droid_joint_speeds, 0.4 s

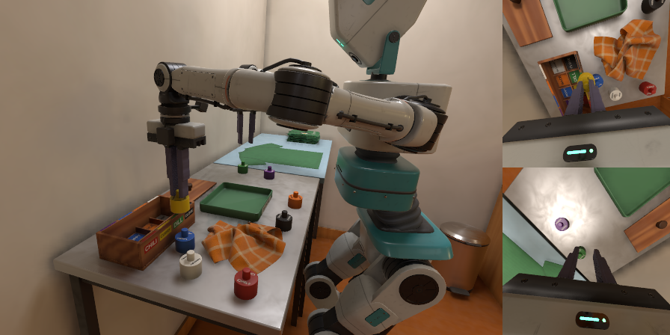R joints 103 45 -89 96 -80 99 -71, 476 -226 158, 0 0 -100, 84 54 0, 35. L joints 103 39 -98 73 -80 93 -73, 556 269 132, -1 -1 -100, -96 29 1, 15. Torso joints 293. Base. Camera 310 847 396, 12 -94 -31, -99 -14 4

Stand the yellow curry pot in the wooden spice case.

[0.00, 0.00, 0.00, 0.00, 0.00, 0.00, 0.00, 0.72, -0.09, -0.32, -0.01, -0.98, -0.04, 0.05, -0.40, 1.00, 0.000, 0.000, 0.000, 0.000]
